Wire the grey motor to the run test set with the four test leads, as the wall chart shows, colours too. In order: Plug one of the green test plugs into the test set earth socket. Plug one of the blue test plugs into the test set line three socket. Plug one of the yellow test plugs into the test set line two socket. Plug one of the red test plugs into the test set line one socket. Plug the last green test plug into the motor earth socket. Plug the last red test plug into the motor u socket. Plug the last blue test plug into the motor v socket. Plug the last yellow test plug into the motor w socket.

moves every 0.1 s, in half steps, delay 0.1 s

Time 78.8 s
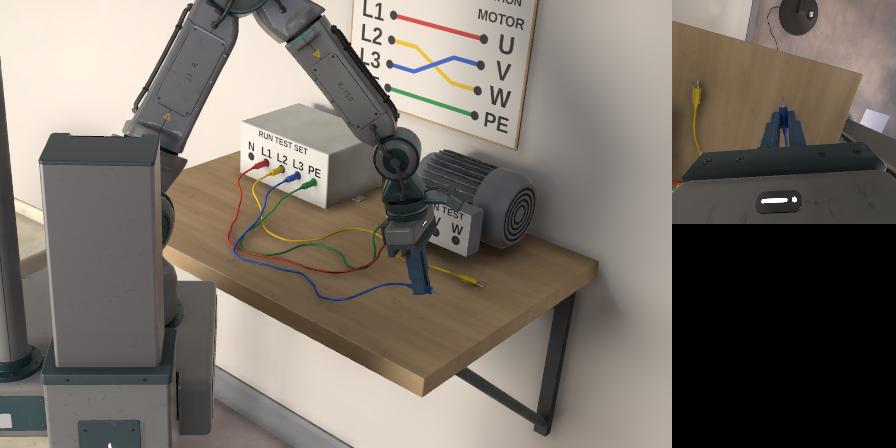C526 R541700609525596492472499404011e461583620

R498488555501464498500
R498490555502464501500
R500492556502464501500
R501494557500464500500
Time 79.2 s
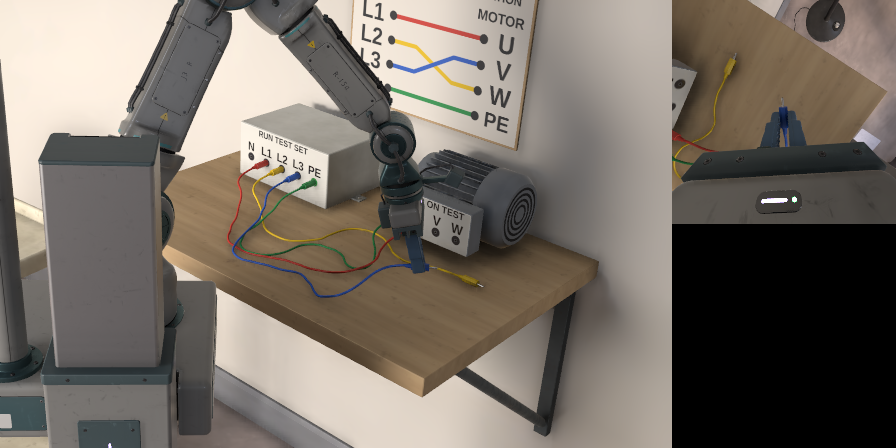C526 R541698620526596499495500400011e460581617

R500496559500464500500
R500500559500464500500
R501502557501464498500
R504504556501464498500
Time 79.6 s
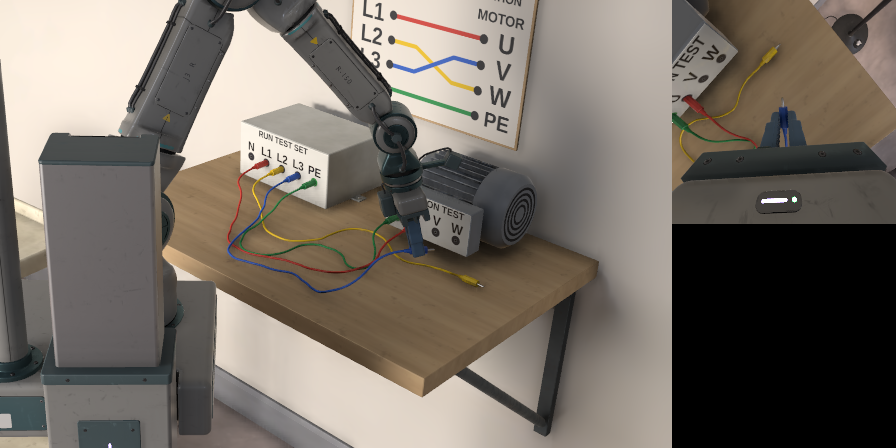C526 R541697633526596506523500403011e461582617

R504508556500464500500
R507512556500464500500
R509514555502464501500
R511516551502464501500
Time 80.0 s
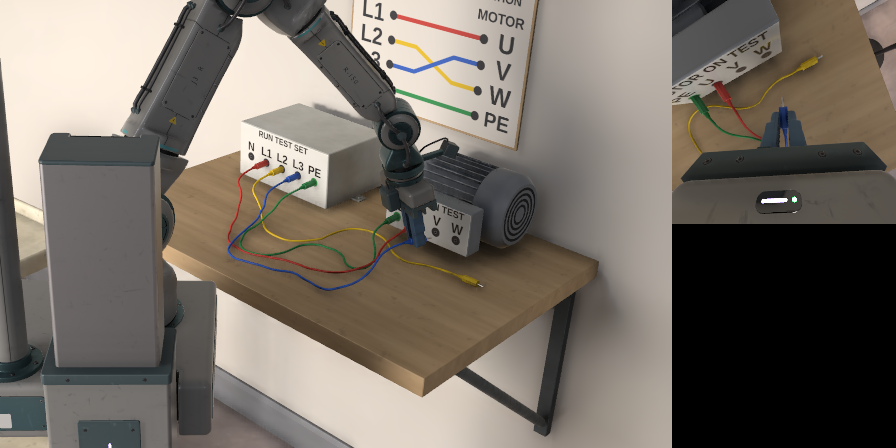C526 R543699645524596512548500412011e466585618

R513522548501464498500
R515524544501466498500
R514522530500470500500
R509514516500478500500
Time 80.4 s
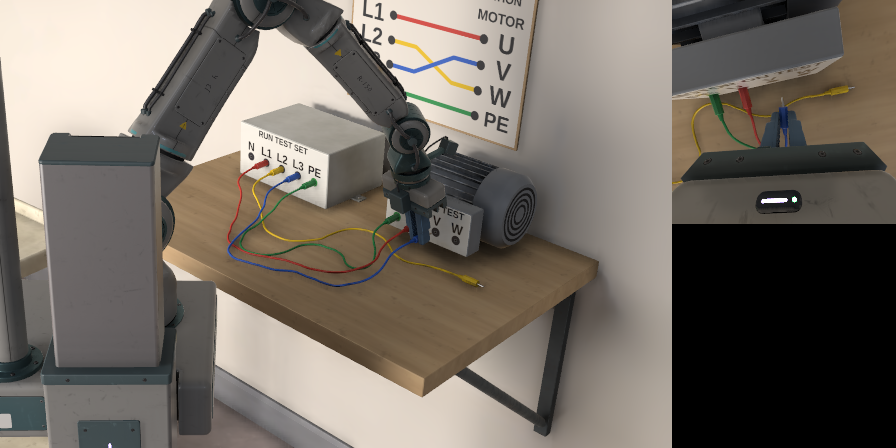C526 R546704655520596518569500428011e474589619

R503506506
hold
hold
hold
